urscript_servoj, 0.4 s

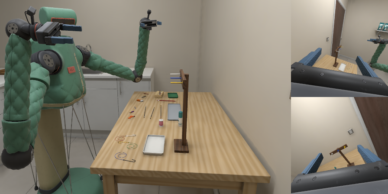R joints 22 47 51 139 -105 88 32, 478 -546 565, 98 19 -7, 15 -92 -36, 110. L joints 54 39 -3 122 -83 70 -6, 651 226 625, 41 -91 -7, -91 -41 -8, 110. Torso joints 675. Camera 904 -1326 562, -19 94 -28, 98 19 -2
servoj([0.3779, 0.8183, 0.8865, 2.4345, -1.8406, 1.5416, 0.5659]) # right
rq_move(0) # right
servoj([0.9433, 0.6810, -0.0503, 2.1348, -1.4499, 1.2161, -0.1009]) # left
rq_move(0) # left
set_torso([0.675])

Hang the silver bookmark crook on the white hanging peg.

servoj([0.3322, 0.8304, 0.7902, 2.4615, -1.9010, 1.5536, 0.5871]) # right
rq_move(14) # right
